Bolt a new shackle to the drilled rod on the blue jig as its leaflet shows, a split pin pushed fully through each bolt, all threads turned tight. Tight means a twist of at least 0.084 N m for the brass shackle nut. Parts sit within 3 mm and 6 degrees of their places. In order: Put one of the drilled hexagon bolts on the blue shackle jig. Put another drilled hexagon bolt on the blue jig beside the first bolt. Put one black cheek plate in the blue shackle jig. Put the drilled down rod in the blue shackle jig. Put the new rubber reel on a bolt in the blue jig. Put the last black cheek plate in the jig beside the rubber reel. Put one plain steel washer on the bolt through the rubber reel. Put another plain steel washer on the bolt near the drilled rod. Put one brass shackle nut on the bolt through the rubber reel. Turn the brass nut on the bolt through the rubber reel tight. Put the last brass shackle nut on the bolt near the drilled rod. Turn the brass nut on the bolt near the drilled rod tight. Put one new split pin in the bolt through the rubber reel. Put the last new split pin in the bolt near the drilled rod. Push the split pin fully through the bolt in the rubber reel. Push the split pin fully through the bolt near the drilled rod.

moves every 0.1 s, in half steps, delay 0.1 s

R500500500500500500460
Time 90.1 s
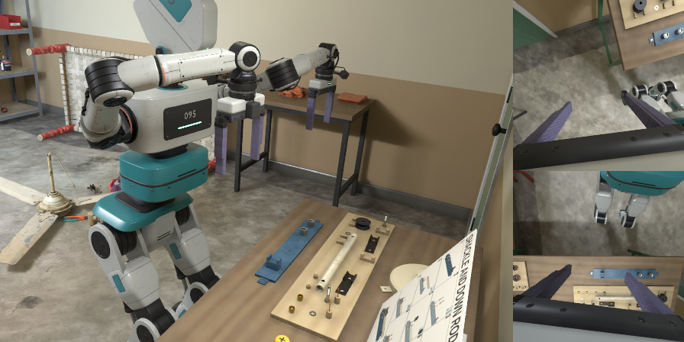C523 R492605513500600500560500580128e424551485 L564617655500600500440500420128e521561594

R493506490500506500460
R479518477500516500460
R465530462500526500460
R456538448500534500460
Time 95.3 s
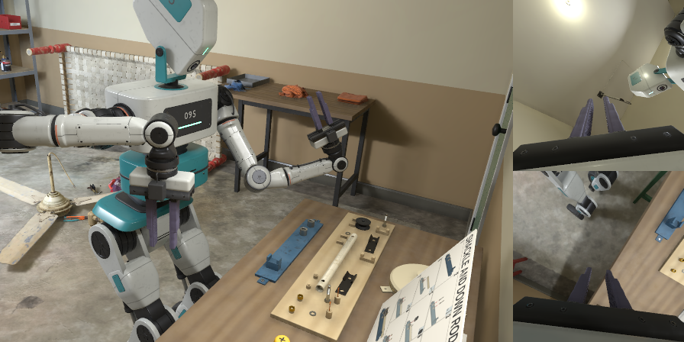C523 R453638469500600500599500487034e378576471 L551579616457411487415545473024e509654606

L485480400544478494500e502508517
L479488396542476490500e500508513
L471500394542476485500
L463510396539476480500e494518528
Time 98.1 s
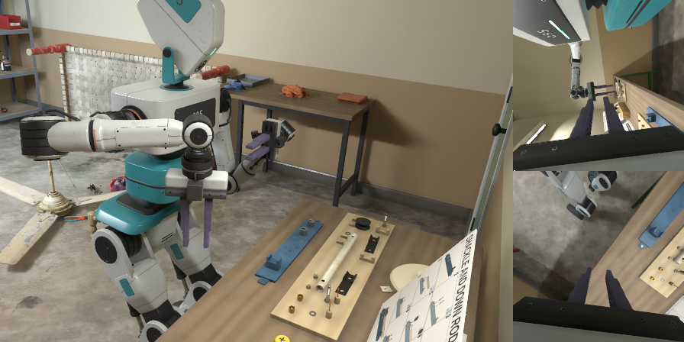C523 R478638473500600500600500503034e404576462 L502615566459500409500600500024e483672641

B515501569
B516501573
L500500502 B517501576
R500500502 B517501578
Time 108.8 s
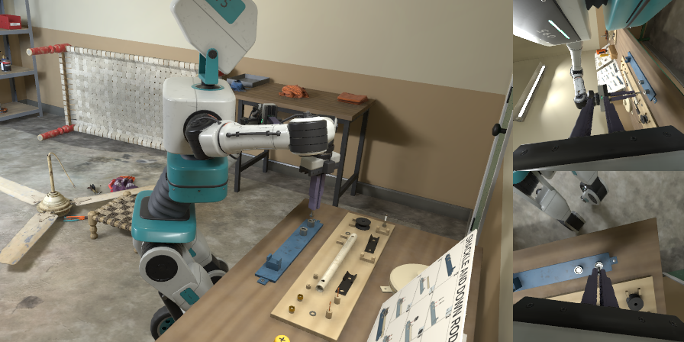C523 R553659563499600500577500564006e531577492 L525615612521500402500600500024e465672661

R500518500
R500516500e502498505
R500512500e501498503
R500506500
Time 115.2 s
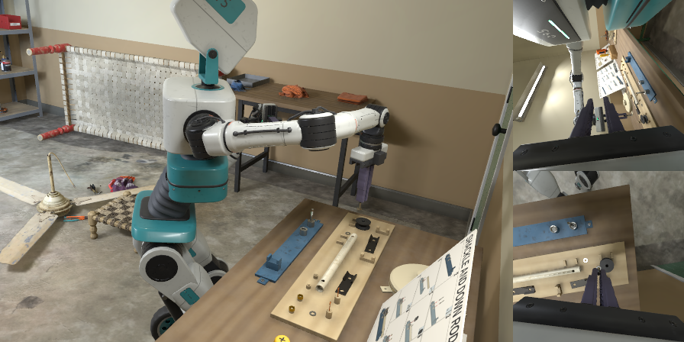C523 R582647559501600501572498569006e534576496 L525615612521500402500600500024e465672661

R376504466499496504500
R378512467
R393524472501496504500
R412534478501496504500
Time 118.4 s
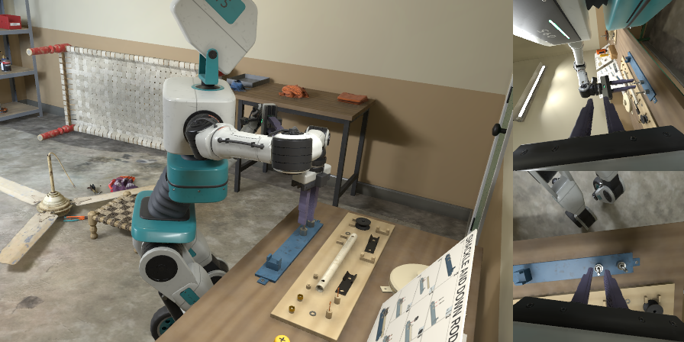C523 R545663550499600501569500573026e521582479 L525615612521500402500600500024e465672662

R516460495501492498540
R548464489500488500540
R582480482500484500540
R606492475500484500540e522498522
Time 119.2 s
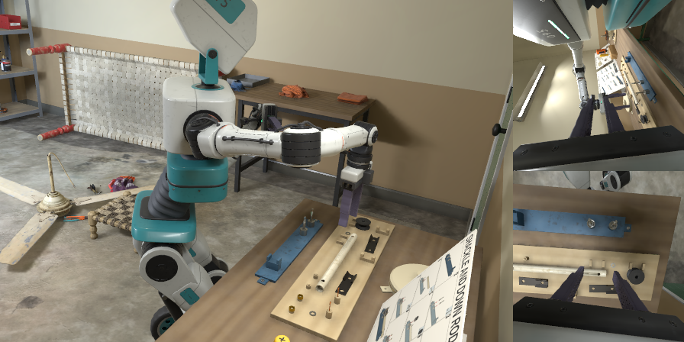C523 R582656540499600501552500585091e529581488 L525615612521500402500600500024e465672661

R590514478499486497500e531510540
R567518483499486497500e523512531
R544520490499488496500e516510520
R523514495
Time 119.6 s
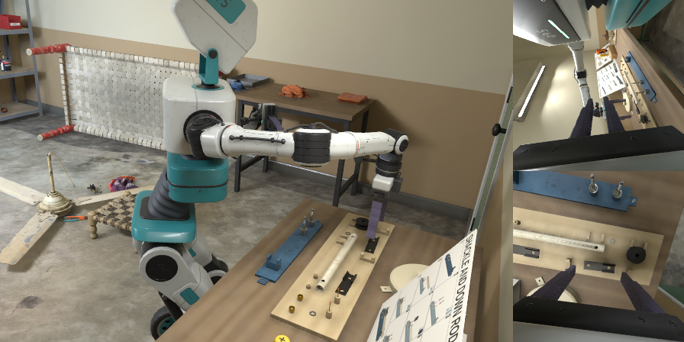C523 R596660536499600500543500590108e535584495 L525615612521500402500600500024e465672661

R507504498499498497500
hold
R500500500
hold
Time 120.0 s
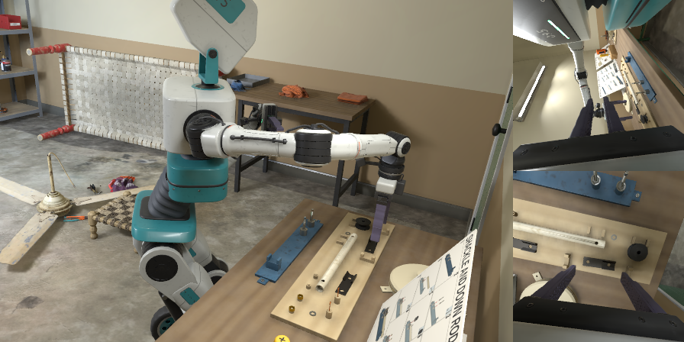C523 R597660536500600500542500591108e535584495 L525615612521500402500600500024e465672661

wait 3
R492512504
R485526506
R488538504
R492542504
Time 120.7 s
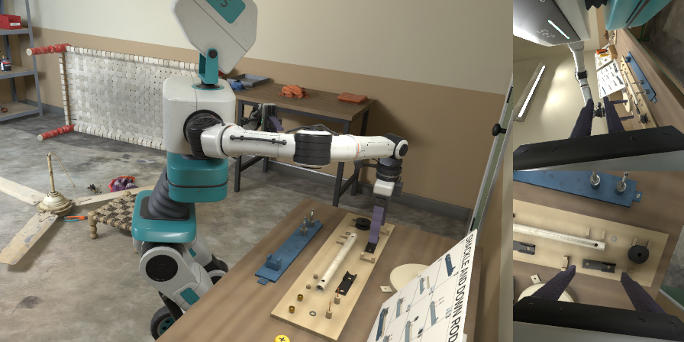C523 R596664537500600500542500591108e535586494 L525615612521500402500600500024e465672661

R495540502
R497534501
R500526500
R500518500
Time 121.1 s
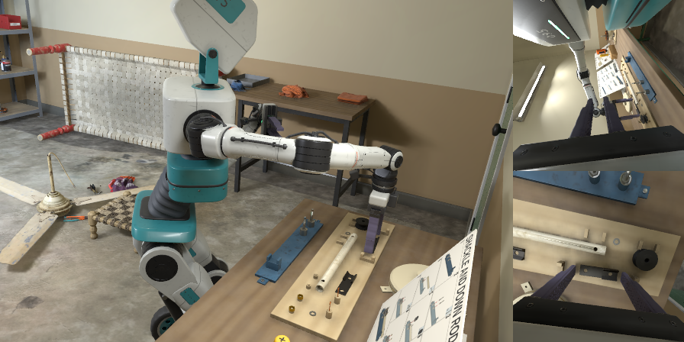C523 R595672537500600500542500591108e535589495 L525615612521500402500600500024e465672661

R500508500
hold
R500508500502500501460
R500508500502500501460
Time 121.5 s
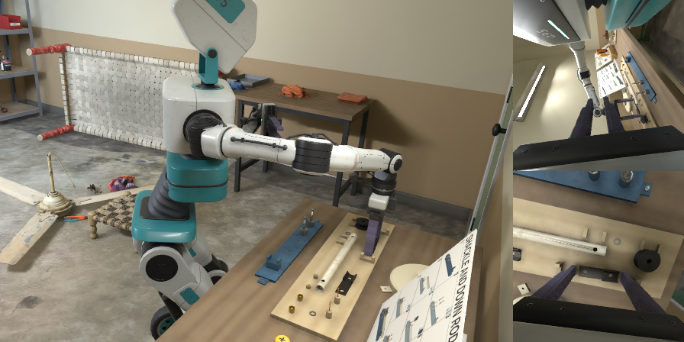C523 R595673537500600500542500591108e535589495 L525615612521500402500600500024e465672661

R500508500500500500460
hold
R500508500502500501460
R501508503504500499490
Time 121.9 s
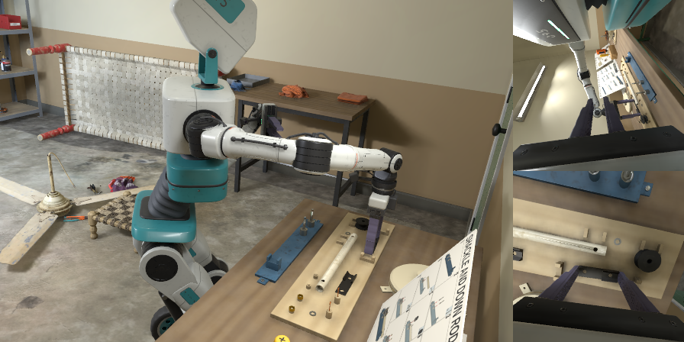C523 R595673537500600499542501591093e535589495 L525615612521500402500600500024e465672661

R501508503502500501490
R501508503502500501490
R500508500
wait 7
R500488500
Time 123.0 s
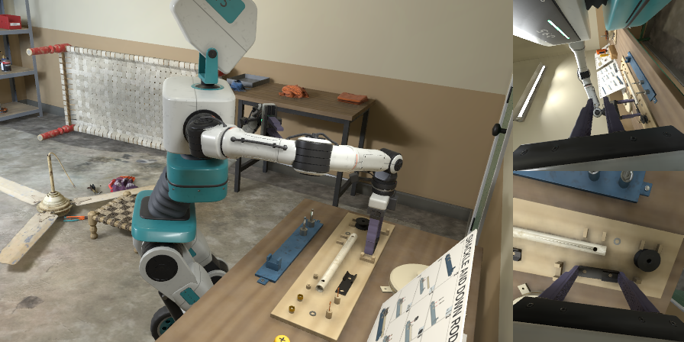C523 R595673537500600500543500590093e535589495 L525615612521500402500600500024e465672661

R500466500502504501500
R499446502500524500500
R492444504500546500500
R483452507499570502500e491470495
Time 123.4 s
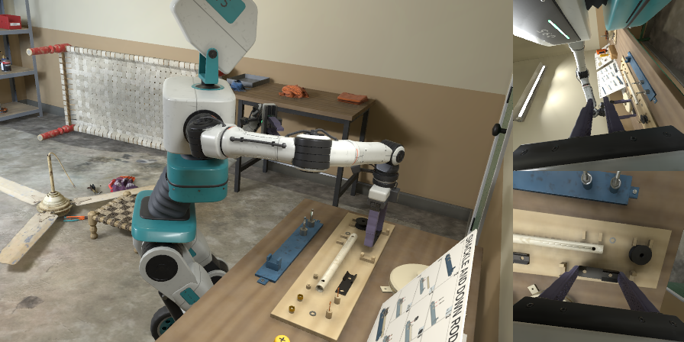C523 R594664538500600501558500581093e534585494 L525615612521500402500600500024e465672661

R471460511499588502500e488470492
R460464518499596502500e486476487
R449466519499598502500e484478484
R442468522501598504500e481474483
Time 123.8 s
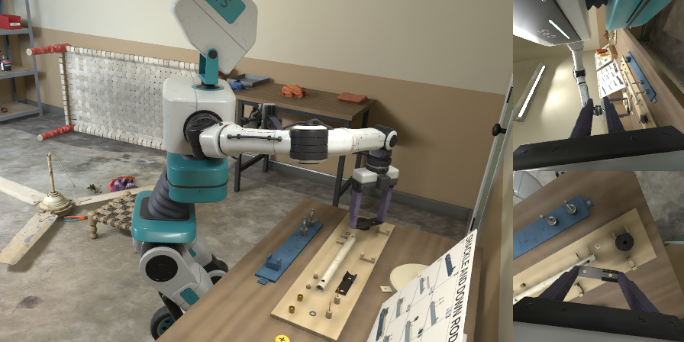C523 R586655541500600500597500524093e531579491 L525615612521500402500600500024e465672662

R434472526501596504500
R429474528499596504500
R427478528499598504500
R429482528499598504500
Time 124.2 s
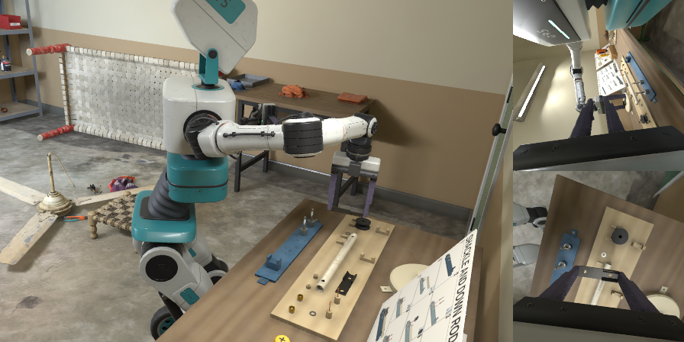C523 R571650547498600501588502452093e526575487 L525615612521500402500600500024e465672661

R429486528499596504500e486478493
R434492526499598504500e487476495
R438498525499598504500e490480499
R446506522499598504500e493484502
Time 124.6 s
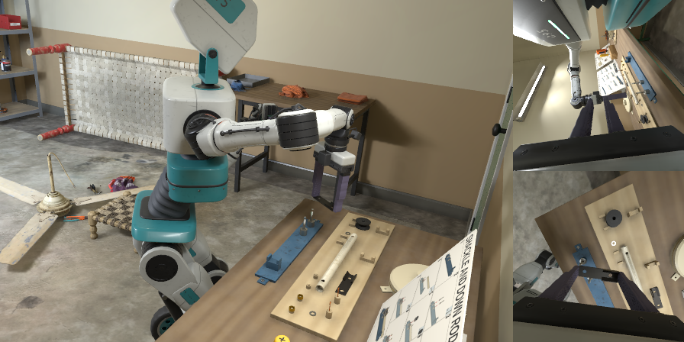C523 R556648553498600502533503406093e524570486 L525615612521500402500600500024e465672661

R454510518497596503500
R466518514497596503500
R478526507499592504500
R490532505499560504500
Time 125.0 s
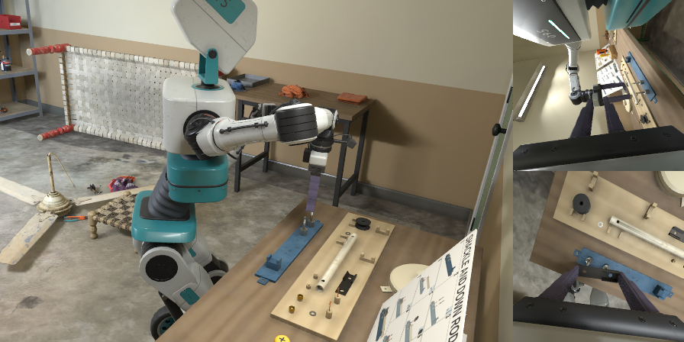C523 R548652557497600502462501407093e523569487 L525615612521500402500600500024e465672661

R497532501499524502500
R500520500500506500500
R500506500
hold
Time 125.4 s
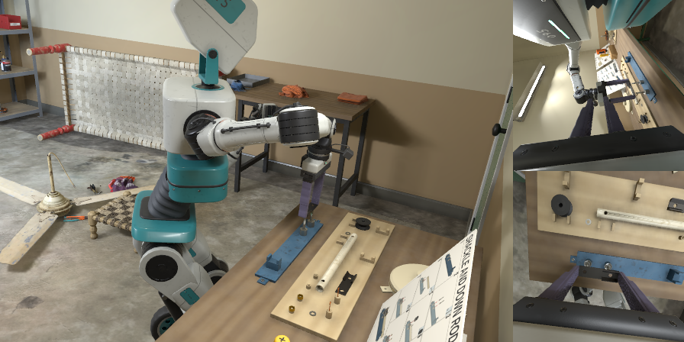C523 R548656557496600503452500412093e524570487 L525615612521500402500600500024e465672661

hold
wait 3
R500508500
R500516500e504496508
R500520500e506498508
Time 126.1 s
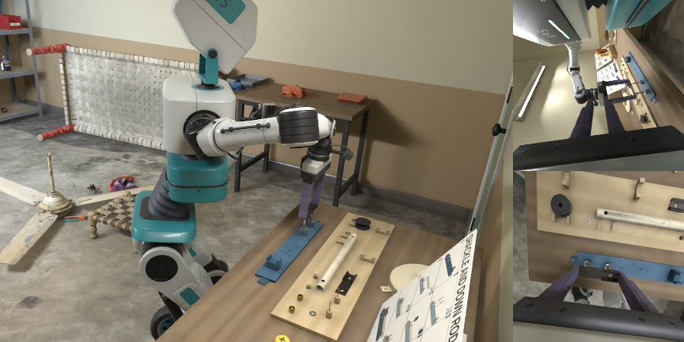C523 R548658557496600502452500412093e525570488 L525615612521500402500600500024e465672662

R502518501498500499500e507506504
R501518498e506508502
R500516500500500500500e504506501
hold
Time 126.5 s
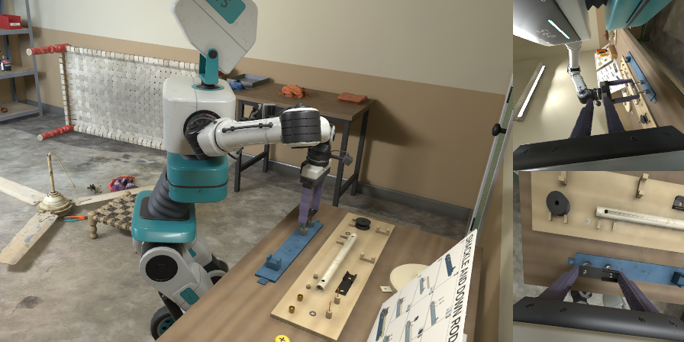C523 R548662557496600502452500412093e526571489 L525615612521500402500600500024e465672661

hold
R500500500
hold
R500502500
R500510500
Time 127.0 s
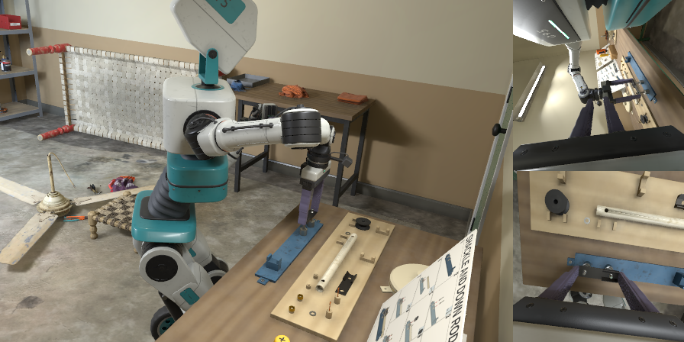C523 R548663557496600502452500412093e526571489 L525615612521500402500600500024e465672661

R500518500
R500522500
R500524500
R500520500
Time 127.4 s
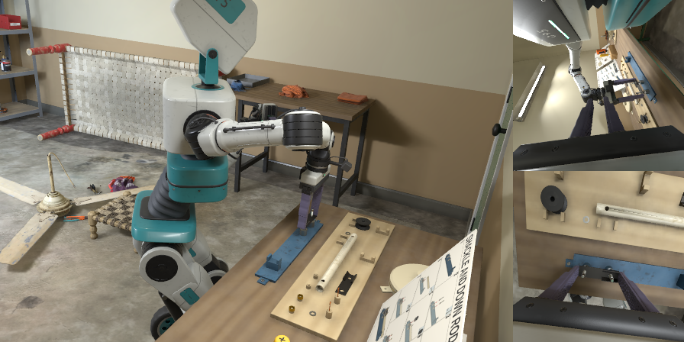C523 R548667557496600502452500412093e528573489 L525615612521500402500600500024e465672661

R500514500
hold
R500502500
hold
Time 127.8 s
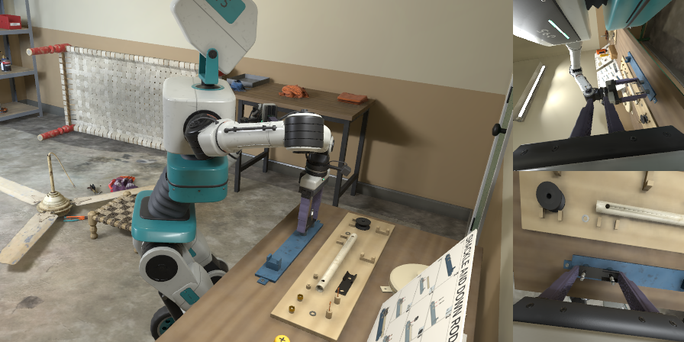C523 R548669557496600502452500412093e528574489 L525615612521500402500600500024e465672662

hold
hold
R500500500500500500513
hold
hold
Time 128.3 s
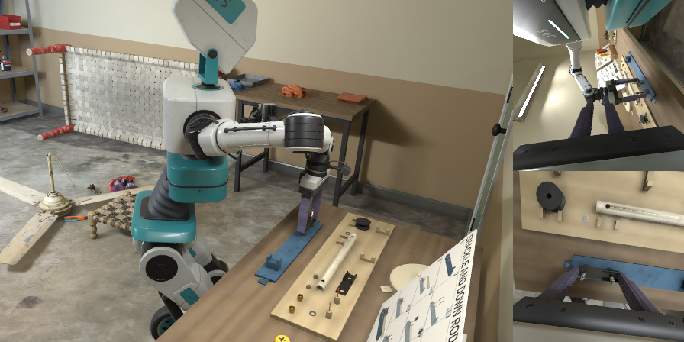C523 R548669557496600502452500412094e528574489 L525615612521500402500600500024e465672661

hold
hold
hold
R500480500
R501458498500496500460
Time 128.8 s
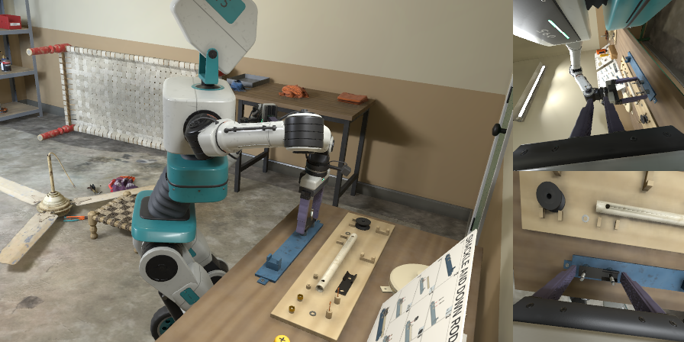C523 R548669557496600502452500412106e528573489 L525615612521500402500600500024e465672661

R503442492500478500460
R510436484501456498460
R525442458501432496500e467494467
R541454430501416498460e462506457
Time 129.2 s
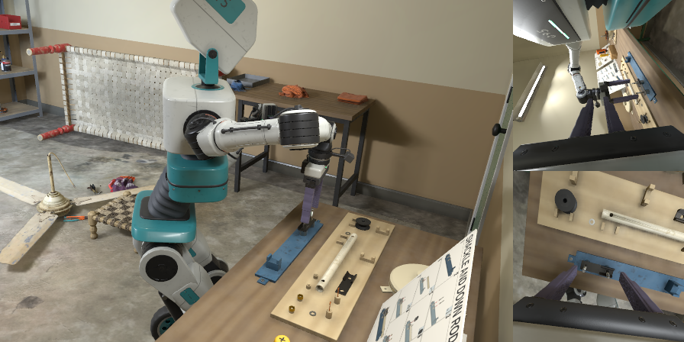C523 R550656554497600502475501403079e522571484 L525615612521500402500600500024e465672661

R551468414501414498473e461520453
R555482407501416498500e462526455
R554500404501416498500e468530464
R550512409499414497500e476528473
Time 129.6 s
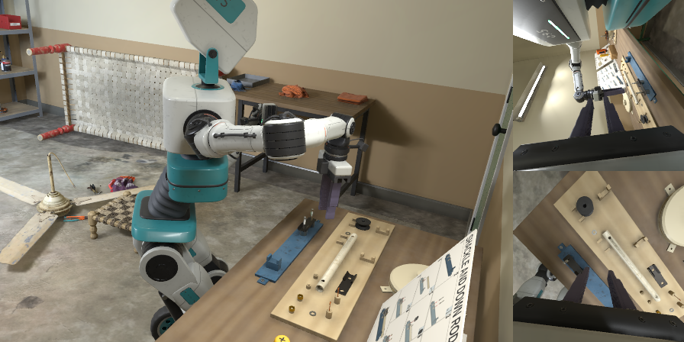C523 R561650535498600501538502407041e514577475 L525615612521500402500600500024e465672661

R542526426498414495500e485524482
R531538447499420496500e491520489
R516542472499444497500
R508536490498472499500
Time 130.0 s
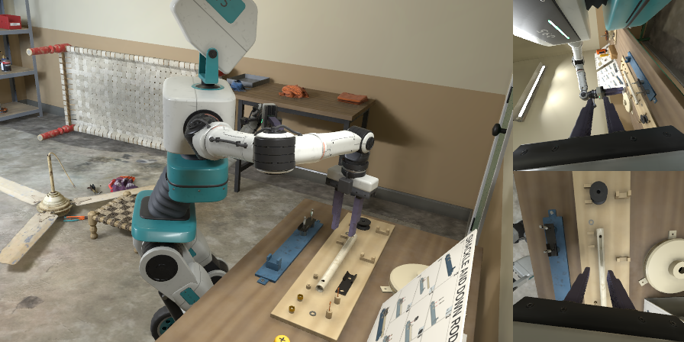C523 R568656520500600501584501445041e511581472 L525615612521500402500600500024e465672661

R502520501498490499500
R499506502
hold
R500500500
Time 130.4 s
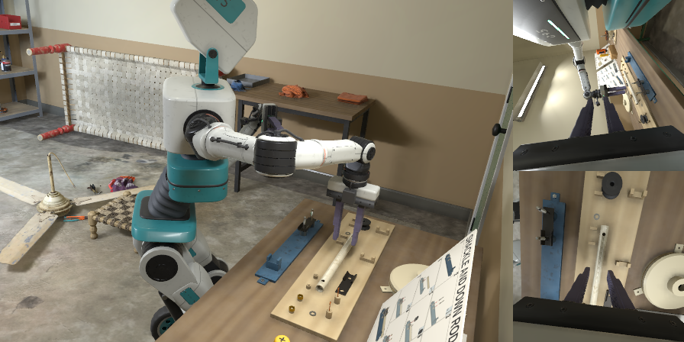C523 R569660520500600500588500452041e512582472 L525615612521500402500600500024e465672661

hold
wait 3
R507506511
R512516521
R511528523
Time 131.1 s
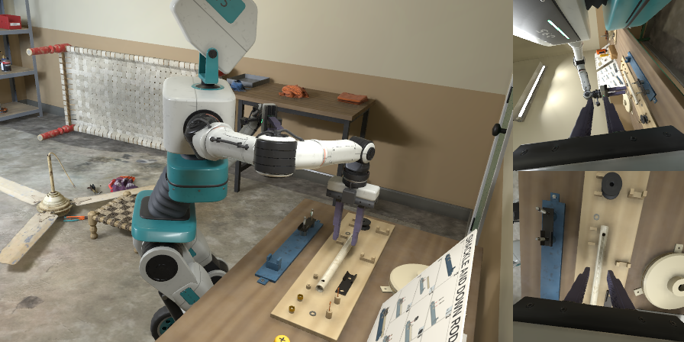C523 R570661521500600500588500452041e514581474 L525615612521500402500600500024e465672661

R509536518
R506538508
R503536503
R502528501
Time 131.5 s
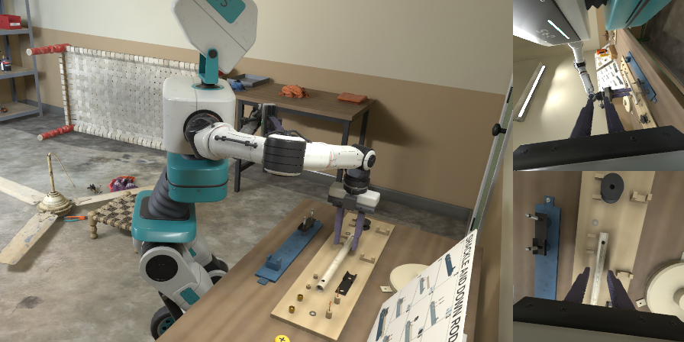C523 R571669524500600500588500452041e518583476 L525615612521500402500600500024e465672661

R500520500
hold
hold
R500500500
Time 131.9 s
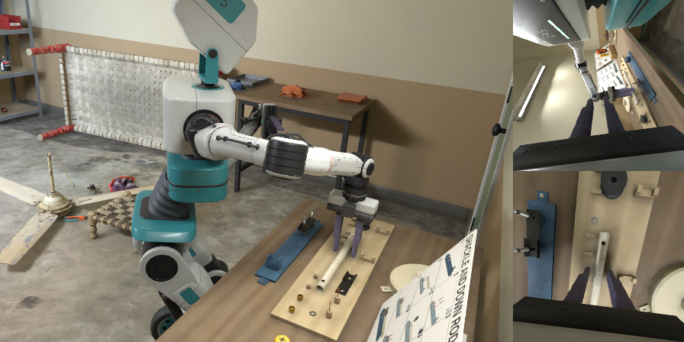C523 R571672524500600500588500452041e518584476 L525615612521500402500600500024e465672661

R500500500500500500460
hold
hold
hold
hold
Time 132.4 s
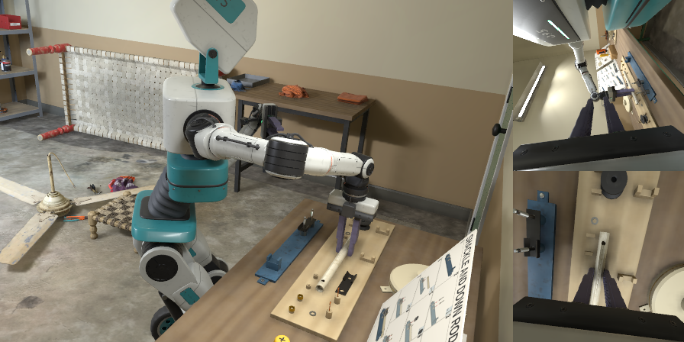C523 R571672524500600500588500452021e518584476 L525615612521500402500600500024e465672661

hold
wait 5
R500478500
R497456501
R484438505
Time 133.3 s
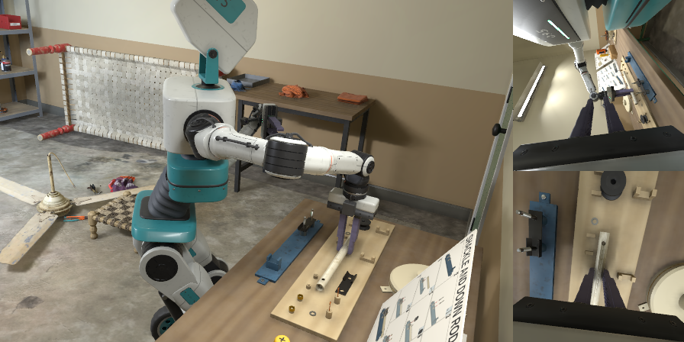C523 R571668524500600500588500452020e517583475 L525615612521500402500600500024e465672661

R465430509
R437436517499500502500e469484481
R409448524e462490476
R397460528501500504500e462498476
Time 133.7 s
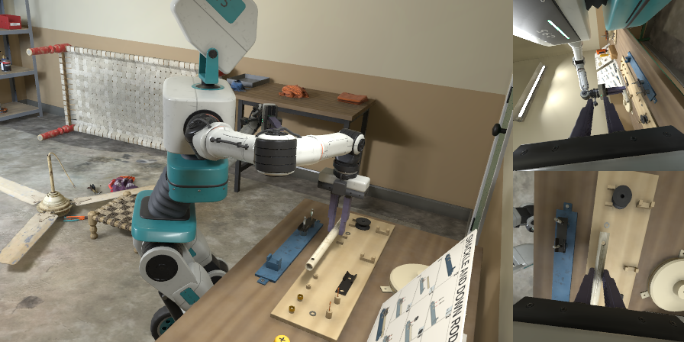C523 R558655528500600500588500452020e509581471 L525615612521500402500600500024e465672661

R397470528e469504481
R407488523e475506485
R426504519
R453518514
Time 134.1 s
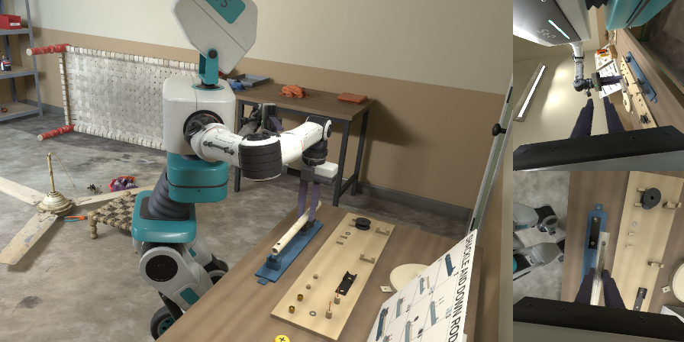C523 R539652534499600501588501452020e503582467 L525615612521500402500600500024e465672662

R479528506501500504500
R495520502
R498506499
hold
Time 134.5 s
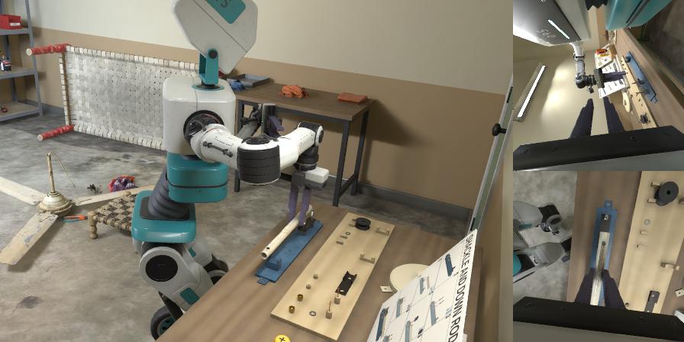C523 R536656535498600502588503452020e503584467 L525615612521500402500600500024e465672661

R500498500
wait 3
R500498500497498501500
hold
hold
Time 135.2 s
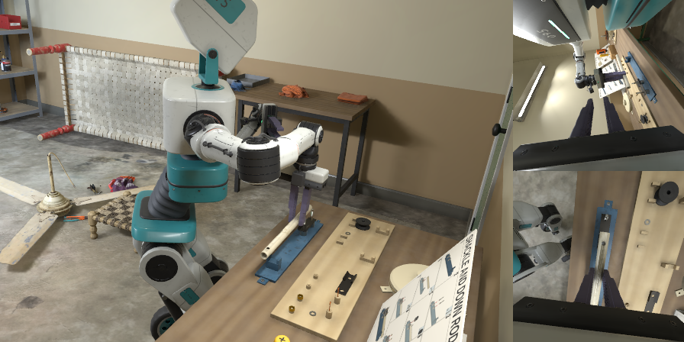C523 R536656535497600501588503452020e504583467 L525615612521500402500600500024e465672662

hold
R498506499498502499500
R498514499499500497500
R500518500499500497500
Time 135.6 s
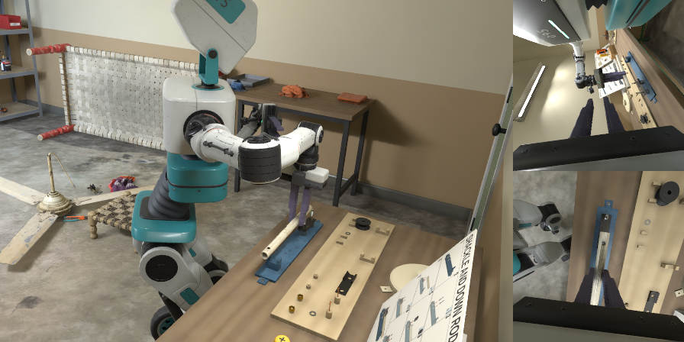C523 R536657535498600501588502452020e504584467 L525615612521500402500600500024e465672662

R500518500
R500516500
R500512500
R500506500
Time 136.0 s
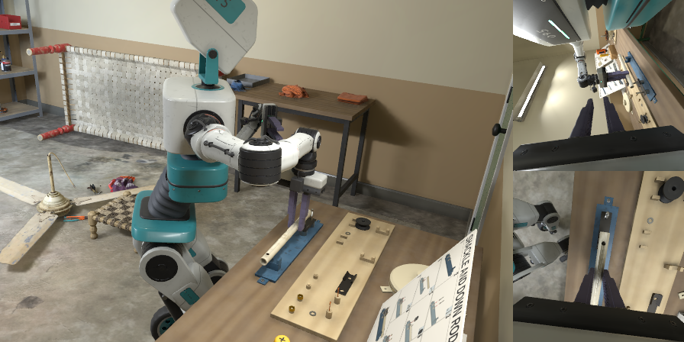C523 R536661535499600501588501452020e504585467 L525615612521500402500600500024e465672661

hold
hold
R498508499
R498518499
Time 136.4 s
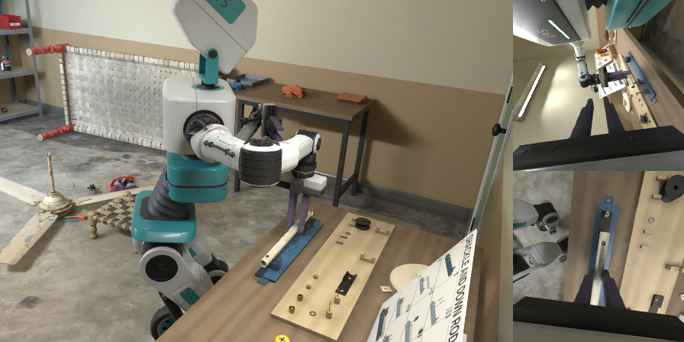C523 R536662535499600501588501452020e504585467 L525615612521500402500600500024e465672661

R500522500
R500520500
R500516500
R500510500
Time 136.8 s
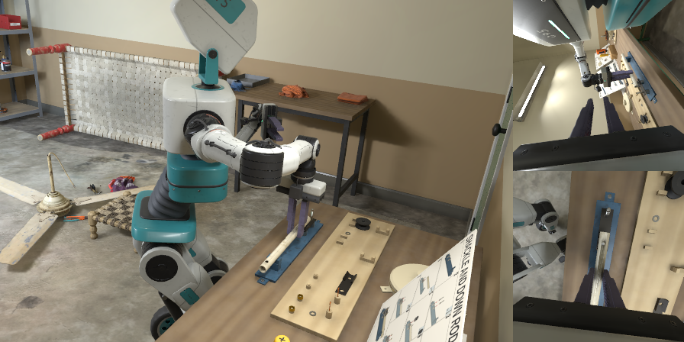C523 R536667535499600501588501452020e505586467 L525615612521500402500600500024e465672661

R500504500
R500502500
hold
R500500500
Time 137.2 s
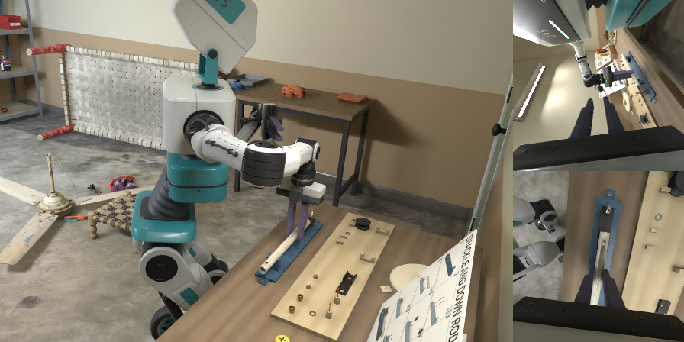C523 R536668535499600500588501452020e506586468 L525615612521500402500600500024e465672661

R500502500503500499522
hold
R500500500500500500500
hold
hold
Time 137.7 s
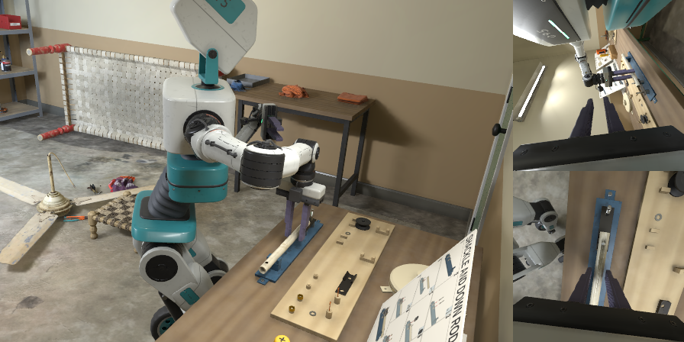C523 R536668534499600500588501452042e506586468 L525615612521500402500600500024e465672661

hold
hold
hold
R500480500
R502458501500504500526
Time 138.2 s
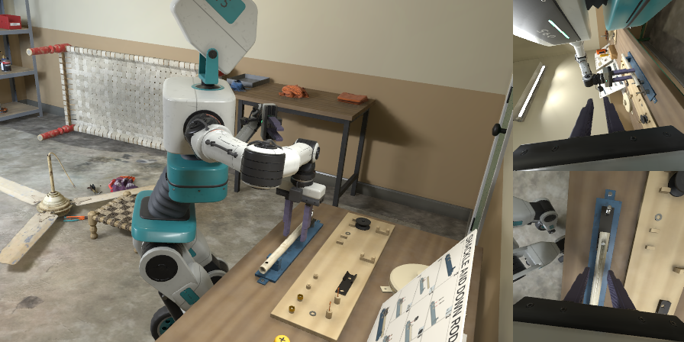C523 R536666534499600500588501452042e505586467 L525615612521500402500600500024e465672661

R514448509500528500500
R531452519500552500500
R562462536498566499500
R585474548498570499500
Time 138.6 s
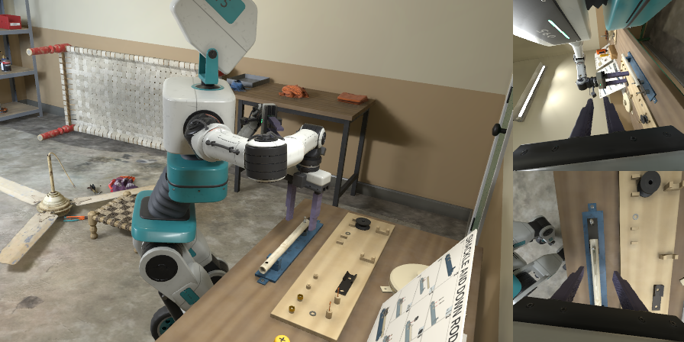C523 R544656539499600500567501425068e511581472 L525615612521500402500600500024e465672661

R597484556500564500500
R601490558500558500500
R601496558501556498500
R600500560501556498500e559484581
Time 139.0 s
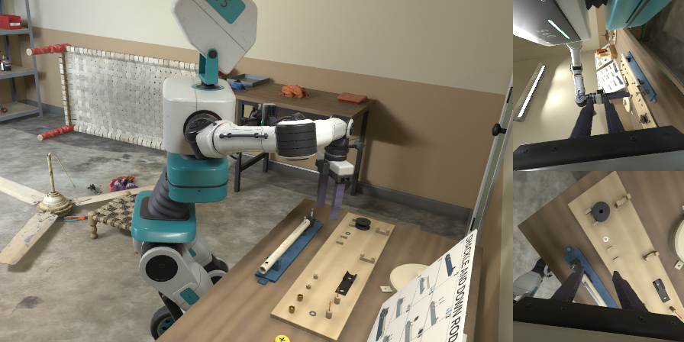C523 R565653551499600500526500403068e527575488 L525615612521500402500600500024e465672661

R599504557501558498500e555488586
R596510554499558497500
R584516546499560496500
R567520538499558496500
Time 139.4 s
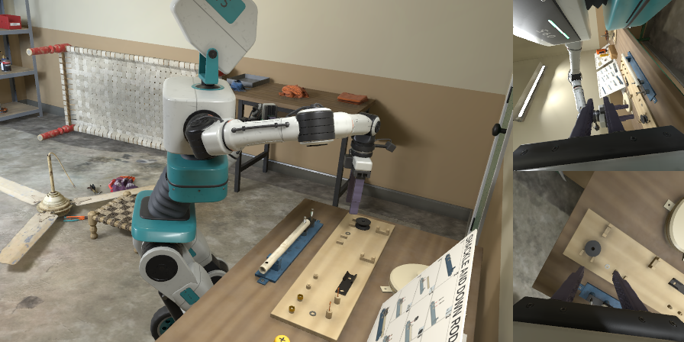C523 R586655563499600500481500402068e538574506 L525615612521500402500600500024e465672661

R543524523501552498500
R522528510501542498500
R510520501499524497500
hold
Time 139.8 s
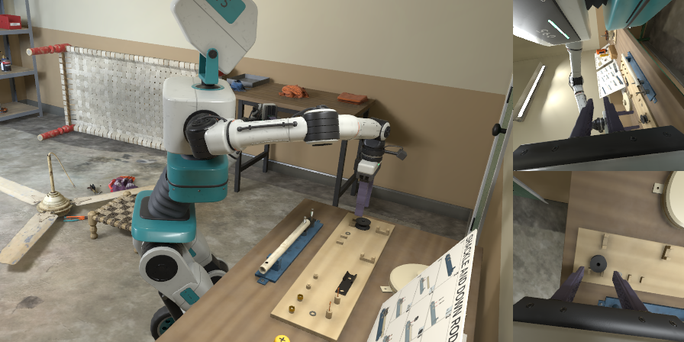C523 R592660566500600500452500412068e541577513 L525615612521500402500600500024e465672661

R500500500501500498500
hold
hold
hold
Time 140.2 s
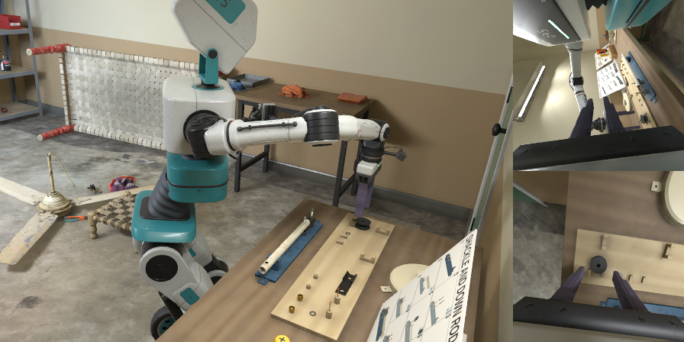C523 R592660566500600500452500412068e541577512 L525615612521500402500600500024e465672661

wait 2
R508508496500528500500
R513518494500554500500
R512528496499564502500
R507532498500560500500
